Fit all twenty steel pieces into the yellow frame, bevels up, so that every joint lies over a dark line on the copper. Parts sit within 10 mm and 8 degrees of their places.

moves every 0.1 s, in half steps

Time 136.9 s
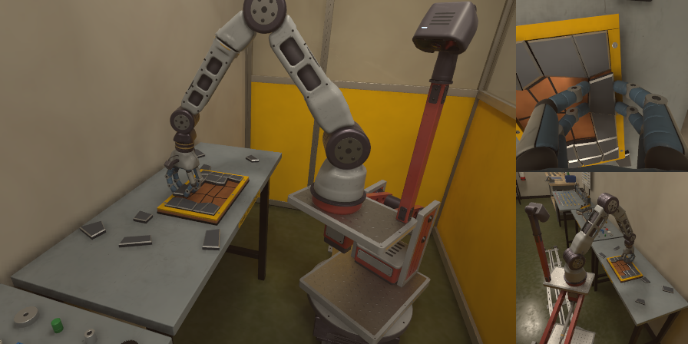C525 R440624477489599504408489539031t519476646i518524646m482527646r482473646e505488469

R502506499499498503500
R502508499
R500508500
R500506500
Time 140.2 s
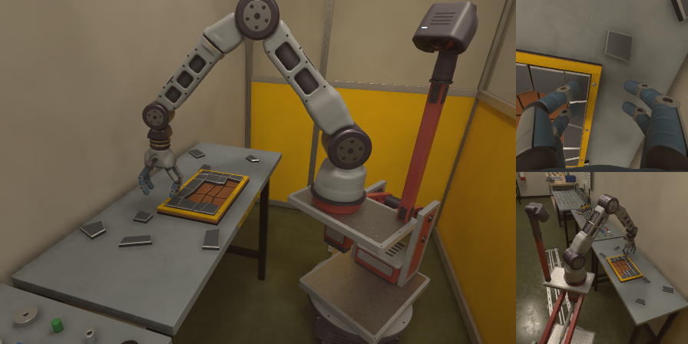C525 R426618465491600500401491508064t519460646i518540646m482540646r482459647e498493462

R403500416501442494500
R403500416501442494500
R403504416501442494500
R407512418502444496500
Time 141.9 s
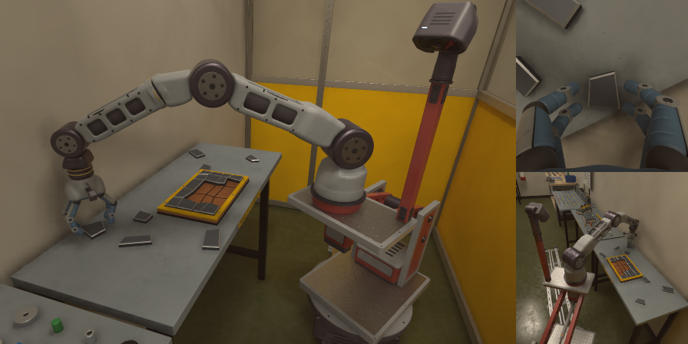C525 R385627430500600500427500431064t519460646i518540646m482540646r482459647e472530445

R497530499500498500500
R499522498
R500512500
R500510500
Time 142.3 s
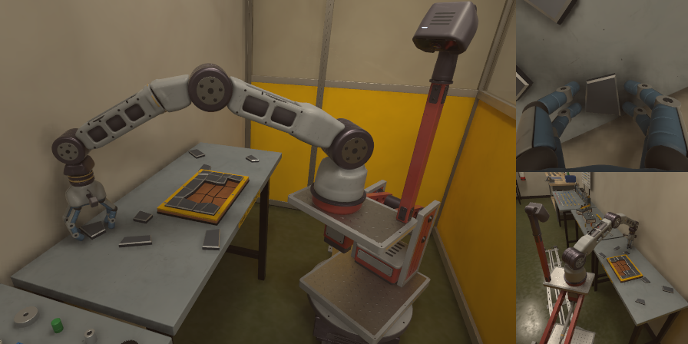C525 R385631430500600500428500431064t519460646i518540646m482540646r482459646e471533445

Rt500502500i500498500m500498500r500502500
Rt500505500i500495500m500495500r500505500
Rt500509500i500491500m500491500r500509500
Rt500510500i500488500m500488500r500512500
Rt500511500i500488500m500488500r500512500
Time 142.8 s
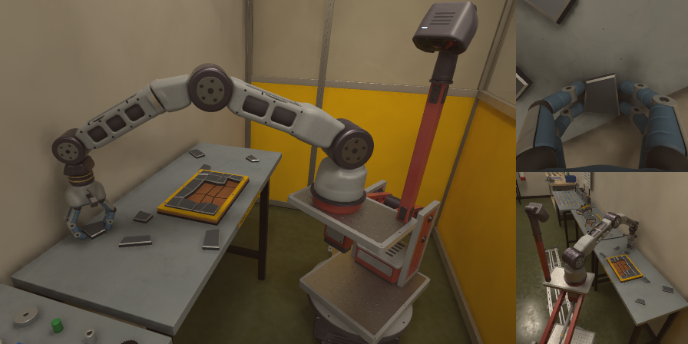C525 R385631430500600500428500431047t519469647i518532646m482534646r482464646e471533445

Rt500505500i500490500m500501500r500512500
Rt500499500i500496500r500499500
Rt500504499i500496499m500493499r500505499
Rt500510498i500487497m500482497r500513498
Rt500516495i500480494m500475494r500523495
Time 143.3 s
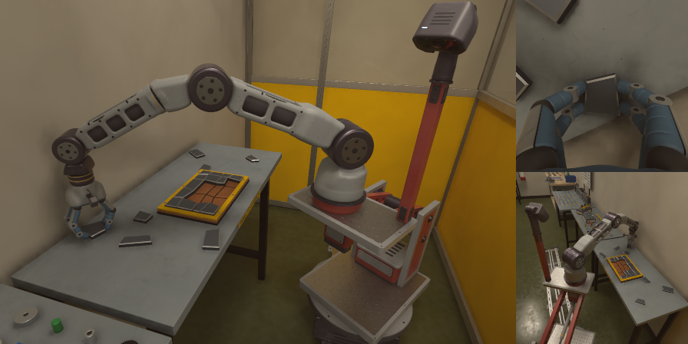C525 R385631430500600500428500431041t519471647i518528646m482533646r482465646e471533445

Rt500517495i500479494m500476494r500524495
hold
Rr500523495
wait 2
R502496499
R503482501500498500500
R507464503500494500500
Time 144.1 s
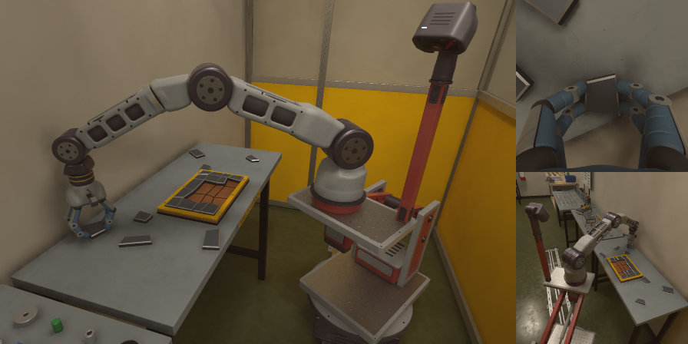C525 R385631430500600500428500430040t519472646i518528646m482533646r482466646e471532445

R514450510500486500500
R536448524502468499500
R558452538502448496500
R575466548504434495500
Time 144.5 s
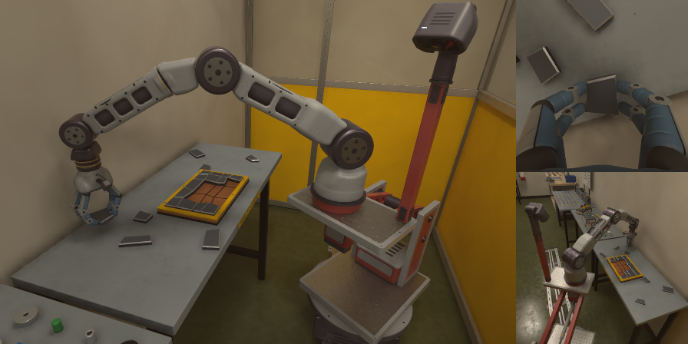C525 R392621435501600501445501417040t519472646i518528646m482533646r482466646e477520447

R581482553507428495500
R585492556507424495500
R586496554507424495500
R586498554508424497500
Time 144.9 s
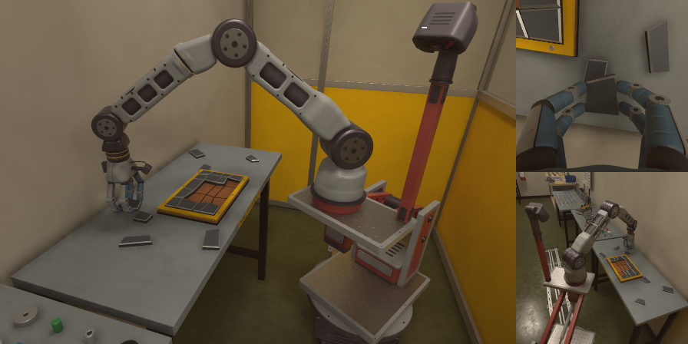C525 R409619446502600505494505400040t519472646i518528646m482533646r482466646e487505452

R586496554509424499500
R586498554509424499500
R586498554507424500500
R586498554507424500500
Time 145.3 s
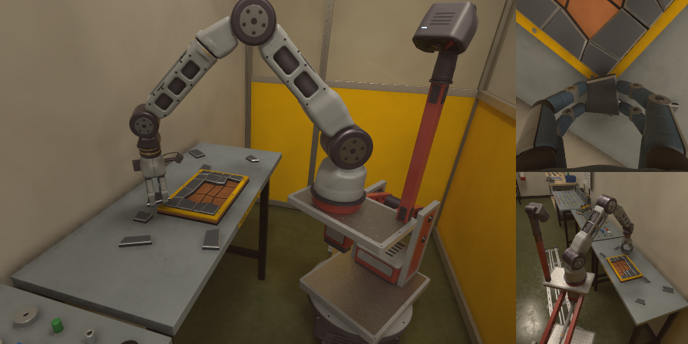C525 R427619457497599510547510412040t519472646i518528646m482533646r482466646e499493456

R585496556507424503500
R584498554507426503500
R580498552507430503500
R566498542504442502500
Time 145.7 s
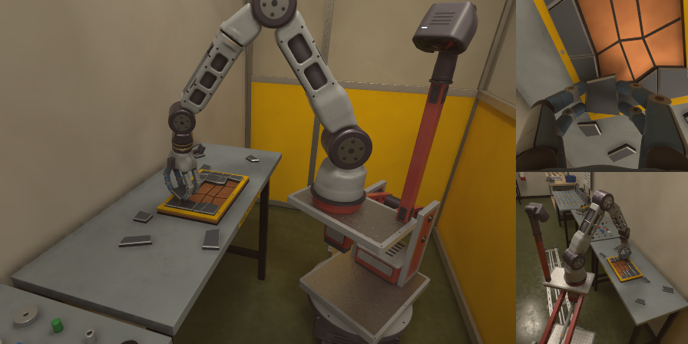C525 R444619468489599511584515448040t519472646i518528646m482533646r482466646e511484462

R550498531503456501500
R530502518503474501500
R514508510503488501500
R505512504500496500500
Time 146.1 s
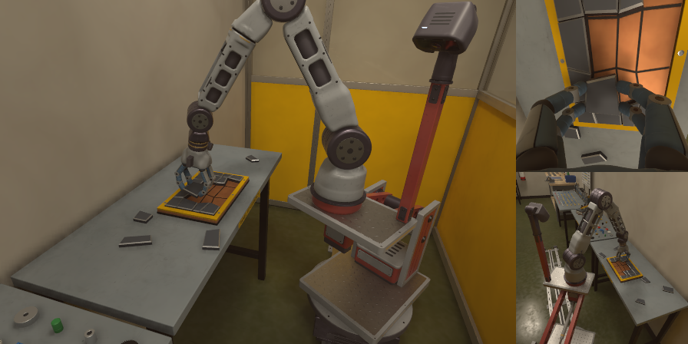C525 R451620472486598510593517468040t519472646i518528646m482533646r482466646e515482464

R503514501
R500514500
R500512500
R500506500
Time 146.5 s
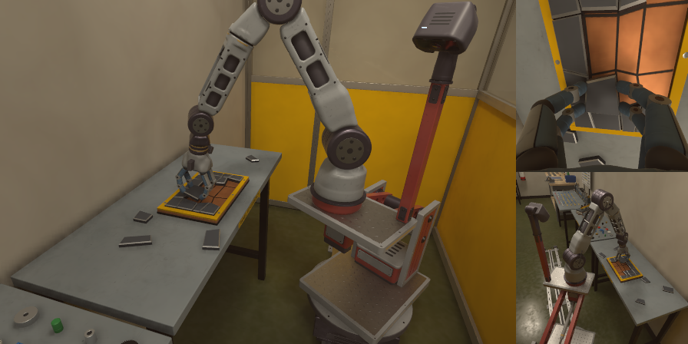C525 R452623473486599509593516468040t519472646i518528646m482533646r482466646e513483464

R500502500
hold
hold
hold
R500502500
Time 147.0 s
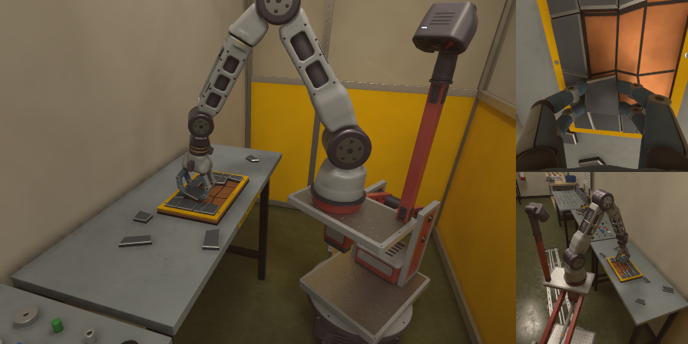C525 R452623473486599509593516468040t519472646i518528646m482533646r482466646e513483464

R500506500
R500510500
R500510500
R500508500
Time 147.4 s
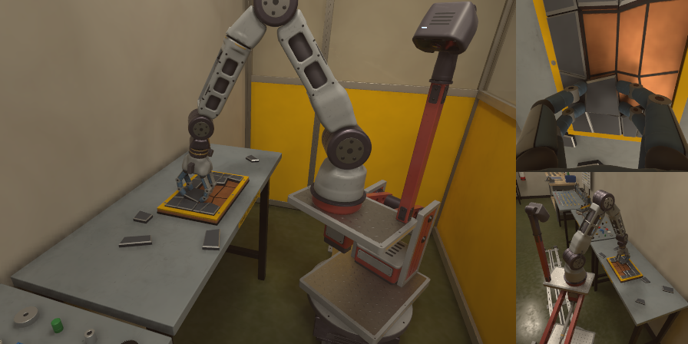C525 R451626473486599509593516468040t519472646i518528646m482533646r482466646e511484464

hold
R500500500
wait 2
R500502500t500508498i500489497m500488498r500512498
Rt500501500i500499500m500499500r500501500
Rt500499500i500501500m500501500r500499500
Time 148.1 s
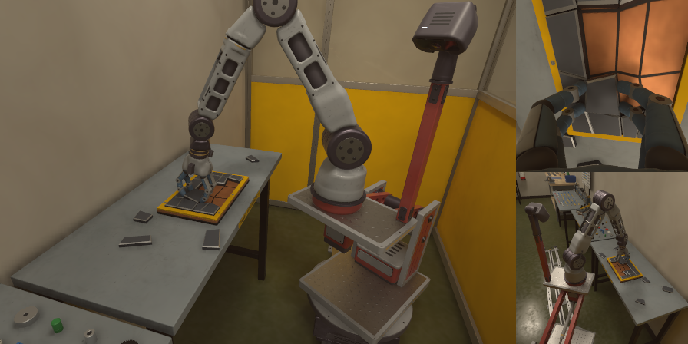C525 R451626473486599509593517468042t519471647i518529646m482534646r482465646e511484464

hold
Rt500499500i500501500m500501500r500499500
Rt500498500m500502500
Rt500495500i500505500m500506500r500495500
Rt500493500i500508500m500509500r500493500
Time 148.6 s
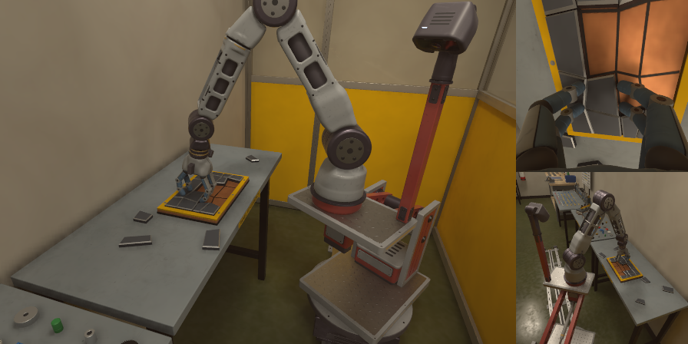C525 R451626473486599509593516468048t519467646i518531646m482535646r482462646e511484464

Rt500494500m500510500r500493500
Rt500496500i500505500m500510500r500498500
Rr500501500
Rm500508501r500503500
Rr500504500
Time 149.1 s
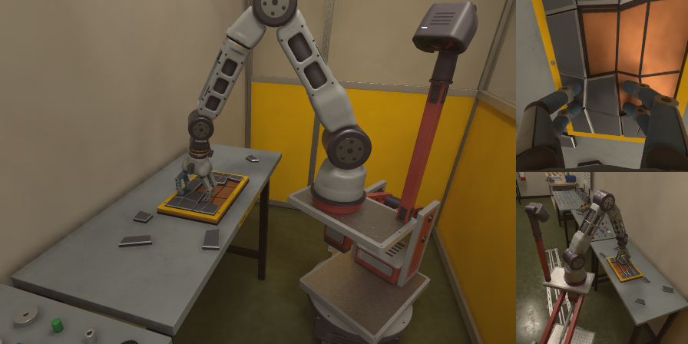C525 R451626473486599509593516468059t519462646i518537646m482540646r482460646e511484464

hold
hold
R501494502m500506501
R502484499t500502500i500499500m500501501r500502500
R504474492500498500500i500498500m500496500r500503500
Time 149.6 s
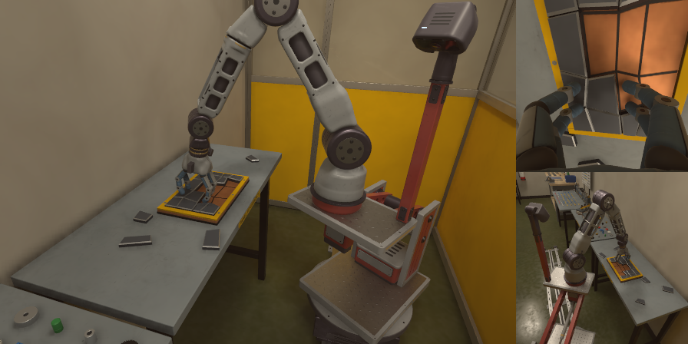C525 R451624473486599509593516468059t519463646i518537646m482545647r482462646e512484464

R508468480499496498500m500496500
R519474453498490497500m500495500
R530484423498482494500m500495500
R538494401496478491500m500495500
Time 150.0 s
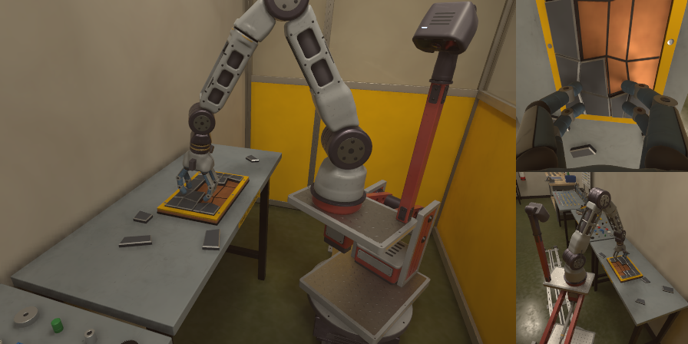C525 R455619464488599507596514474055t519464646i518536646m482539647r482464646e518481461

R542498393495476489500t500504500i500494500m500495500r500506500
R545500389495474489500t500501500i500500501m500498500r500500501
R545502389496474491500i500501500r500499500
R544510392496476491500t500498500
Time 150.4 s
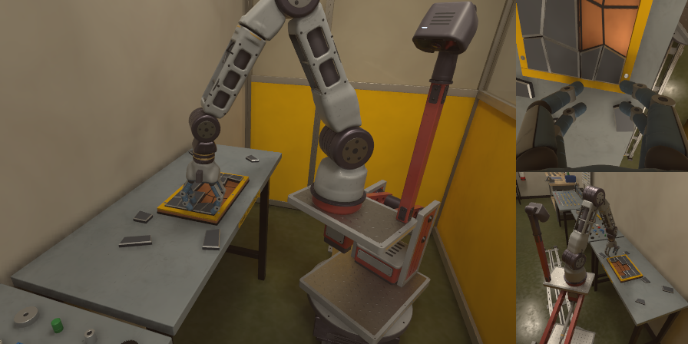C525 R464619441494600503599507491052t519466646i518534647m482535647r482466647e521479451

R541520398496478491500
R534526416496482491500
R525524434497486492500
R514522461497490495500
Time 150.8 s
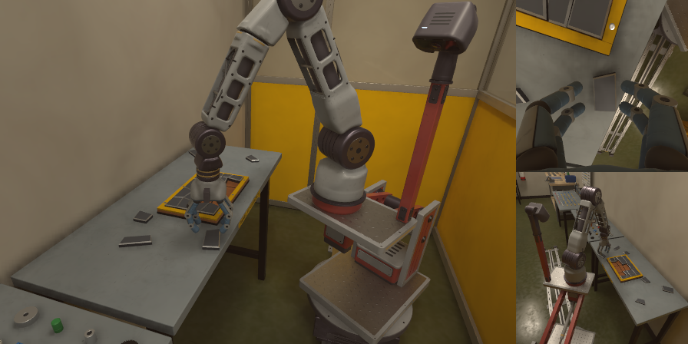C525 R471623424499600501600501504055t519465646i518536646m482535647r482464646e519482442

R508518480
R503516493
R501512497
R498508501500500500500
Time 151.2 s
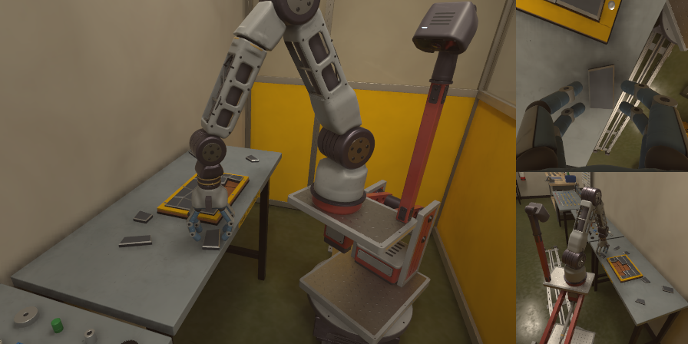C525 R472627421500600500600500507055t519465646i518536646m482535647r482464646e517483440

R498504501
R500502500
hold
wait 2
R499512503
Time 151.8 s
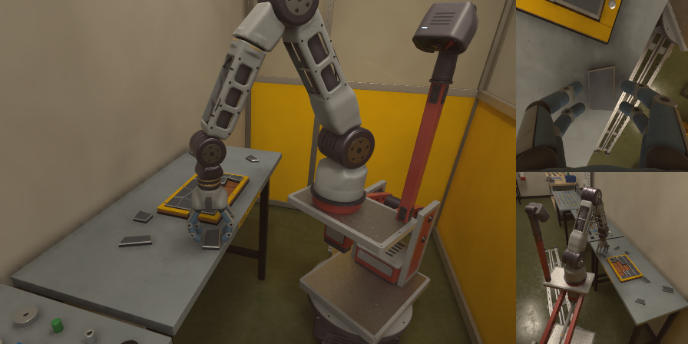C525 R472627421500600500600500507055t519465646i518536646m482535647r482464646e517484440

R499522503
R499528503
R500522500
R500514500
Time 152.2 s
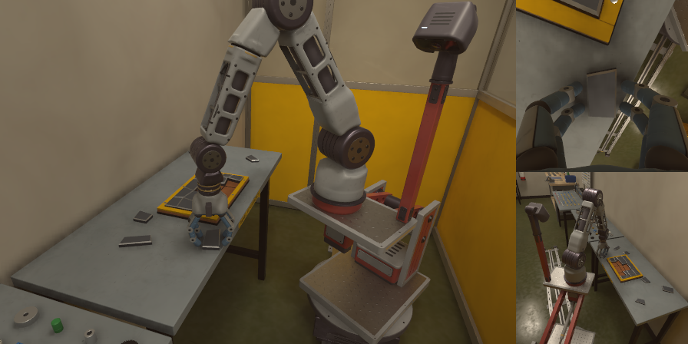C525 R472631422500600500600500507055t519465646i518536646m482535646r482464646e513486439

Rt500501500i500499500m500499500r500502500
Rt500505500i500495500m500495500r500505500
Rt500508500i500492500m500491500r500508500
Rt500511500i500488500m500489500r500512500
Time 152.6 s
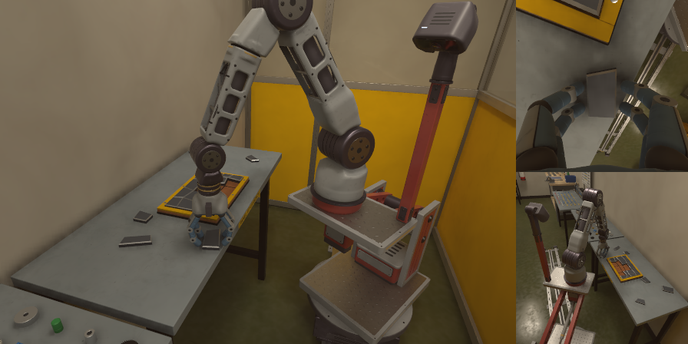C525 R472631421500600500600500507049t519469646i518534646m482534646r482466646e513486439

Rt500505500m500489500
Rt500499500i500496501m500496501r500500501
R501510502500500500500t500503499i500496499m500496499r500504499
Rt500510497i500488497m500488497r500513497
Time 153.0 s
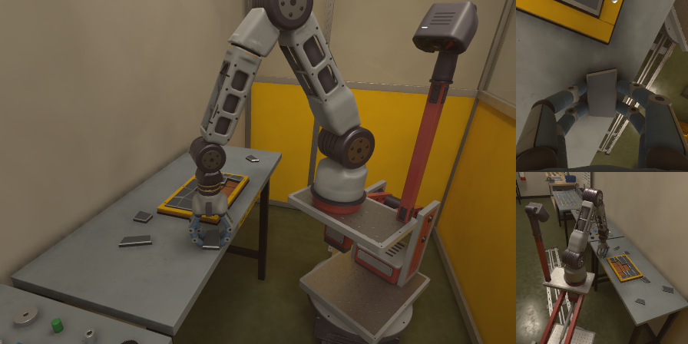C525 R472631421500600500600500507041t519471647i518528646m482529646r482470646e513486439

Rt500516495i500480494m500480494r500521494
Rt500516496i500478494m500478494r500522494
hold
Rt500514496i500479494m500479494
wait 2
R500496500
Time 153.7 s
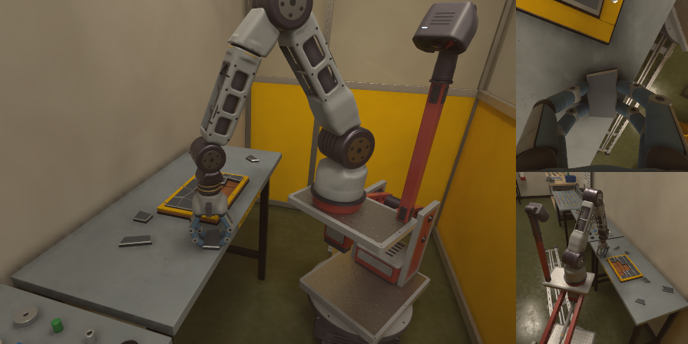C525 R472631421500600500600500507037t519474646i518528646m482528646r482472646e513486439

R500482500
R501462504500506500500
R498450511500514500500
R494448523499534498500
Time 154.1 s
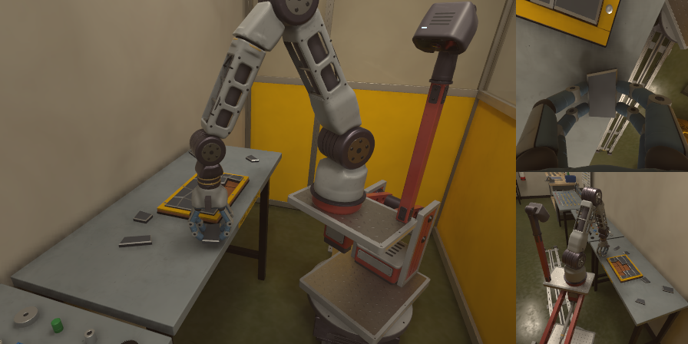C525 R472626423500600500600500502037t519474646i518527646m482528646r482472646e518483441

R491454536501554497500
R489468547499568496500
R488484552499574496500
R487494555498578494500
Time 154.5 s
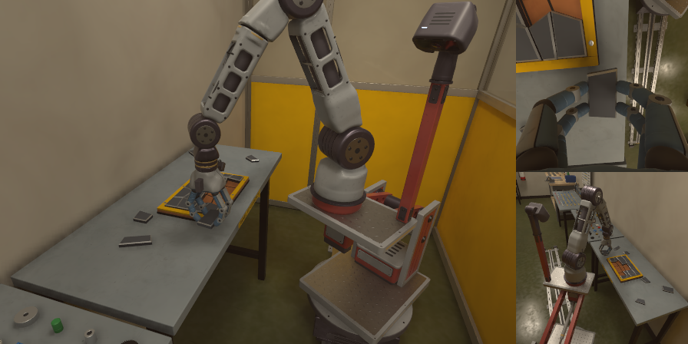C525 R470619430502600499594497466037t519474646i518527646m482528646r482472646e521480448

R487496555498578497500
R487498555498578497500
R489498554498578497500
R489498554496578498500
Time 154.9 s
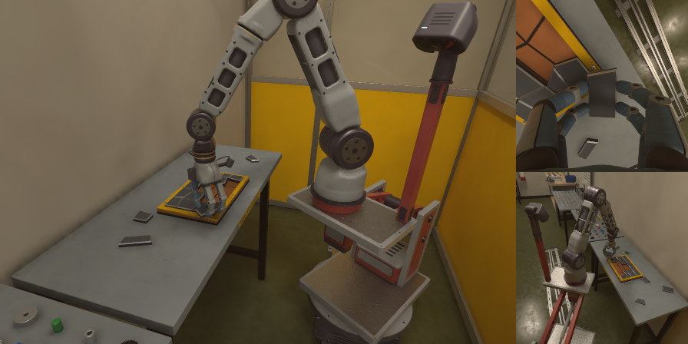C525 R468619442504600495555494417037t519474646i518527646m482528646r482472646e519480454

R490498556496578498500
R490498556496578498500
R487500555496578501500
R489498554496578501500
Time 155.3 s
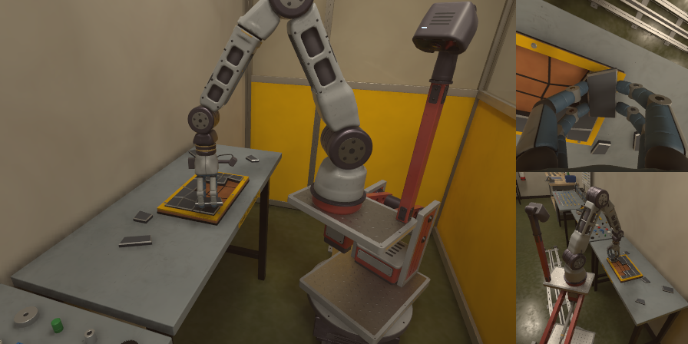C525 R465619453501600490503490401037t519474646i518527646m482528646r482472646e519480461

R489498554496578501500
R489498554496578501500
R492498555497578502500
R490498553497578502500
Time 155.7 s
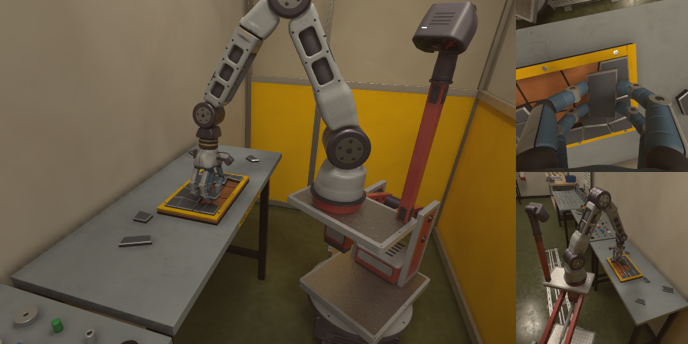C525 R463619464494599489449487415037t519474646i518527646m482528646r482472646e520479466

R490498553497578502500
R489500554496578505500
R490498553496578505500
R490498553498578504500
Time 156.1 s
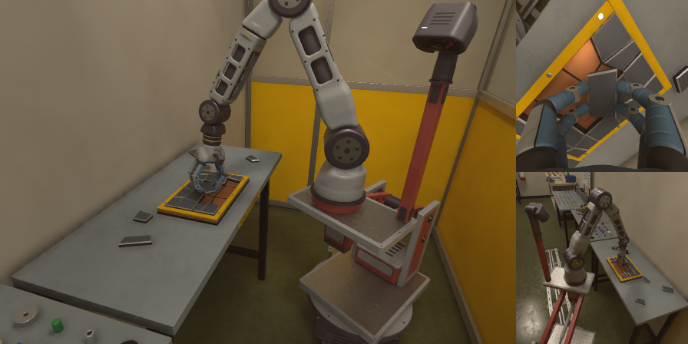C525 R461619475485599492412483455037t519474646i518527646m482528646r482472646e521479471

R489498551499578503500
R491498550501576504500
R490498546499572506500
R491498540501560504500
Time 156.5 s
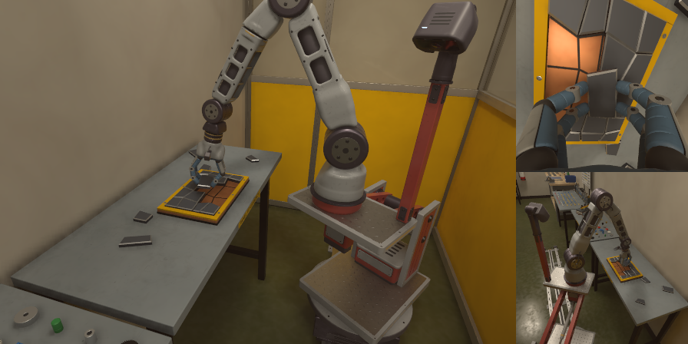C525 R459619486481598500402481506037t519474646i518527646m482528646r482472646e522479473

R493500529501546504500
R495504518501528502500
R498510508501514502500
R499514503
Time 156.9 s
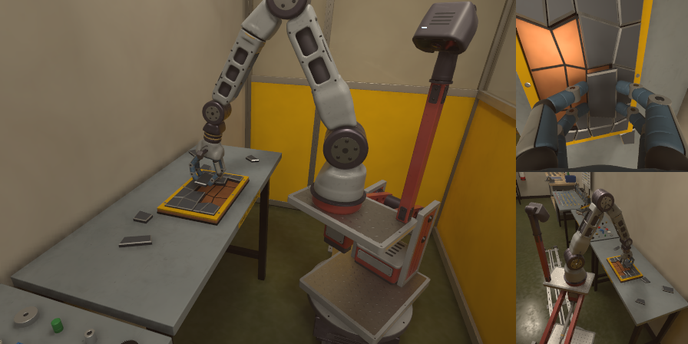C525 R457620490480598505406479528037t519474646i518527646m482528646r482472646e520480474

R500514500
R500514500
R500510500
R502506499
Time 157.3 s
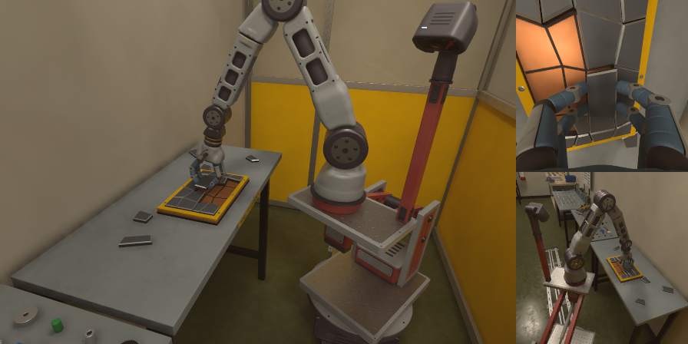C525 R457623490479598506407479528037t519474646i518527646m482528646r482472646e518481475

hold
R500500500
hold
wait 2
R500502500497502499500
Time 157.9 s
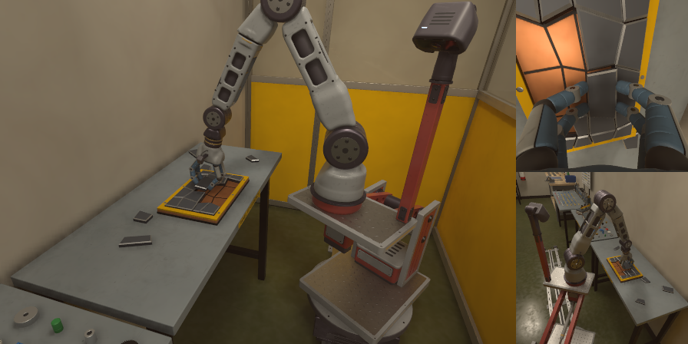C525 R457624490479598506407479528037t519474646i518527646m482528646r482472646e517482475

R501506502
R501508502499502498500
R500506500
R500506500
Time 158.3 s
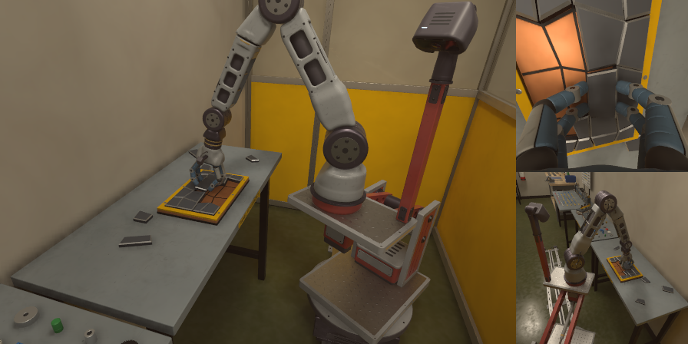C525 R457625490480598505407480530037t519474646i518527646m482528646r482472646e516482475

hold
hold
R500498500
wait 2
R500500500t500507498i500489498m500489498r500511498
Rt501500500i500499500m500499500r500501500
Rt500499500i500501500m500501500r500499500
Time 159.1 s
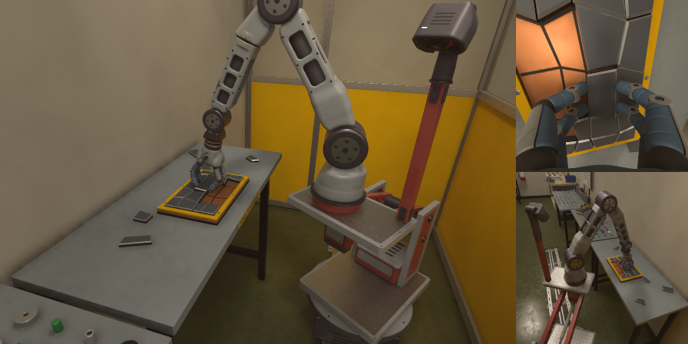C525 R458626491480598505407480530039t519473646i518528646m482529646r482471646e515483476

hold
Rt500499500i500501500m500501500r500499500
Ri500502500m500502500
Rt500496500i500503500m500504500r500496500
Rr500495500
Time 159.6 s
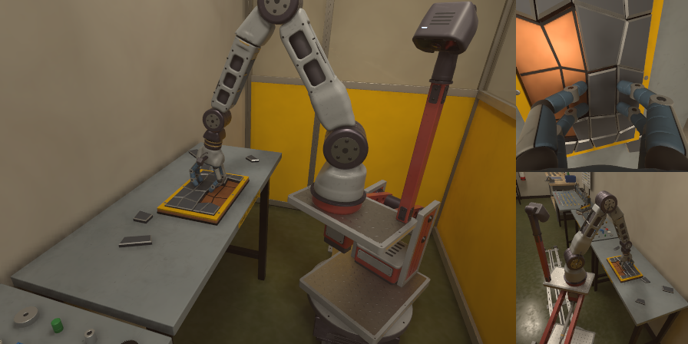C525 R457626491480598505407480530043t519471646i518530646m482531646r482470646e515483476

Rm500502500r500495500
Rt500498500m500499500r500495500
Rm500499500
hold
Rr500497501
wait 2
R500492500
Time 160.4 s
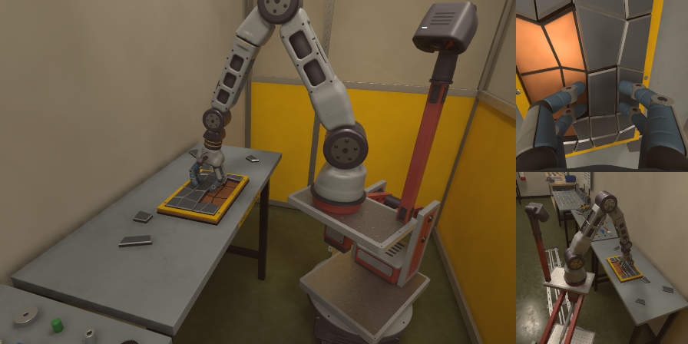C525 R458626491480598505407480530047t519469646i518531646m482531646r482467646e515483476

R499482498t500499500i500502500m500501500r500496501
R493472493497502499500t500497500i500503500m500503500
R481470484499506498500r500501500
R458474461498514494500m500503501r500501500
